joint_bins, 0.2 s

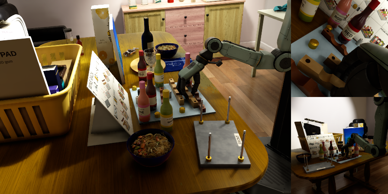R joints 32 0 111 10 -75 -16, 521 -208 41, 1 0 -100, 97 -26 1, 17, tips 20 39 148, 31 75 149, 8 75 149, -13 49 74. Torso joints 624. Base. Camera 1233 747 666, -39 -79 -47, -88 47 -6

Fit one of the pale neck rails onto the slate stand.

128 128 128 128 128 128 4 128 128 128 128 128 128 128 128 128 128 128 127 128 128 128 128
